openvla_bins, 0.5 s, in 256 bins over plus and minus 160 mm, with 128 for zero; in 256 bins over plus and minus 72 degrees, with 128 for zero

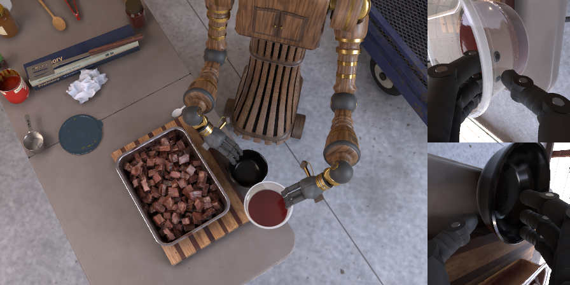R 68 50 2054, 62 63 47, 50 14 -85, 46, tips 0 -33 145, 23 31 147, 0 31 147, -23 31 147. L 266 203 1885, -65 45 61, 69 3 72, 0, tips 0 12 144, 23 -8 146, 0 -6 146, -23 -12 146. Camera 2868, -1 -37 -93

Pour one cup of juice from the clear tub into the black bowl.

107 126 68 125 118 111 96 128 128 128 128 128 128 128 128 128 128 128 128 107 94 147 128 132 145 1 128 128 128 128 128 128 128 128 128 128 128 128
